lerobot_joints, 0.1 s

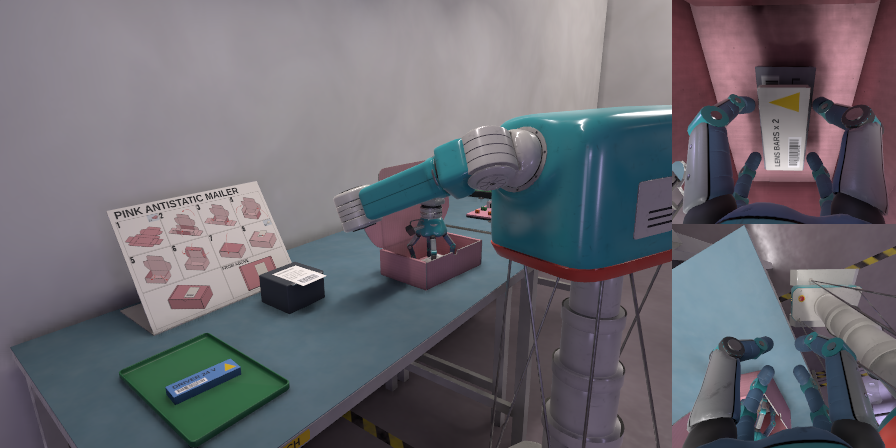R joints 62 49 -53 137 84 -99 -39, 296 -151 946, 0 9 -100, -70 71 7, 35, tips 0 -24 123, 25 0 123, 0 24 123, -25 0 123. L joints 55 42 -62 112 -112 94 136, 385 156 831, -2 0 -100, 49 87 -1, 82, tips 0 48 123, 48 0 123, 0 -48 123, -48 0 123. Torso joints 437. Base. Camera -606 869 1282, 89 -38 -27, -41 -91 -5
{"right_j1.pos": 62.0, "right_j2.pos": 49.1, "right_j3.pos": -53.0, "right_j4.pos": 137.2, "right_j5.pos": 84.0, "right_j6.pos": -99.1, "right_j7.pos": -38.6, "right_grip.pos": 28, "right_thumb_x.pos": 0.0, "right_thumb_y.pos": -24.4, "right_thumb_z.pos": 123.0, "right_index_x.pos": 24.6, "right_index_y.pos": 0.0, "right_index_z.pos": 122.8, "right_middle_x.pos": 0.0, "right_middle_y.pos": 24.5, "right_middle_z.pos": 123.4, "right_ring_x.pos": -24.7, "right_ring_y.pos": 0.0, "right_ring_z.pos": 122.8, "left_j1.pos": 55.5, "left_j2.pos": 42.1, "left_j3.pos": -62.3, "left_j4.pos": 111.8, "left_j5.pos": -112.2, "left_j6.pos": 93.5, "left_j7.pos": 135.8, "left_grip.pos": 65, "left_thumb_x.pos": 0.0, "left_thumb_y.pos": 47.7, "left_thumb_z.pos": 122.8, "left_index_x.pos": 47.6, "left_index_y.pos": 0.0, "left_index_z.pos": 122.9, "left_middle_x.pos": 0.0, "left_middle_y.pos": -47.9, "left_middle_z.pos": 123.2, "left_ring_x.pos": -47.7, "left_ring_y.pos": 0.0, "left_ring_z.pos": 122.7, "t1.pos": 436.7, "forward.pos": 0.0, "left.pos": 0.0, "turn_left.pos": 0.0}

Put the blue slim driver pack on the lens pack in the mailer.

{"right_j1.pos": 62.0, "right_j2.pos": 49.1, "right_j3.pos": -53.0, "right_j4.pos": 137.2, "right_j5.pos": 84.0, "right_j6.pos": -99.1, "right_j7.pos": -38.6, "right_grip.pos": 28, "right_thumb_x.pos": 0.0, "right_thumb_y.pos": -24.5, "right_thumb_z.pos": 123.0, "right_index_x.pos": 24.7, "right_index_y.pos": 0.0, "right_index_z.pos": 122.8, "right_middle_x.pos": 0.0, "right_middle_y.pos": 24.6, "right_middle_z.pos": 123.4, "right_ring_x.pos": -24.8, "right_ring_y.pos": 0.0, "right_ring_z.pos": 122.7, "left_j1.pos": 55.6, "left_j2.pos": 42.2, "left_j3.pos": -62.1, "left_j4.pos": 112.1, "left_j5.pos": -111.9, "left_j6.pos": 93.8, "left_j7.pos": 136.0, "left_grip.pos": 66, "left_thumb_x.pos": 0.0, "left_thumb_y.pos": 48.9, "left_thumb_z.pos": 122.8, "left_index_x.pos": 47.8, "left_index_y.pos": 0.0, "left_index_z.pos": 122.9, "left_middle_x.pos": 0.0, "left_middle_y.pos": -49.2, "left_middle_z.pos": 123.1, "left_ring_x.pos": -48.5, "left_ring_y.pos": 0.0, "left_ring_z.pos": 122.7, "t1.pos": 436.7, "forward.pos": 0.0, "left.pos": 0.0, "turn_left.pos": 0.0}
